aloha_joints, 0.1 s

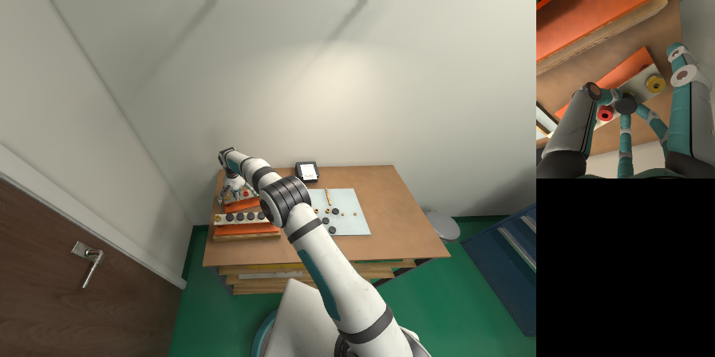R joints -54 67 51 0 61 15, 477 585 950, 0 0 -100, 78 63 0, 30, tips 0 -22 145, 89 -29 145, 13 19 145, -14 19 146, -90 -29 145. Torso joints 796. Base. Camera 14 221 1738, 60 25 -76, 39 -92 0
[-0.949, 1.173, 0.898, 0.004, 1.066, 0.270, 0.19, 0.000, -0.022, 0.145, 0.089, -0.029, 0.145, 0.013, 0.019, 0.145, -0.014, 0.019, 0.146, -0.090, -0.029, 0.145, 0.796, 0.000, 0.000, 0.000]

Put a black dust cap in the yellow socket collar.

[-0.950, 1.180, 0.893, 0.004, 1.064, 0.271, 0.10, 0.000, -0.009, 0.139, 0.090, -0.029, 0.145, 0.005, 0.009, 0.140, -0.007, 0.009, 0.140, -0.089, -0.029, 0.145, 0.796, 0.000, 0.000, 0.000]
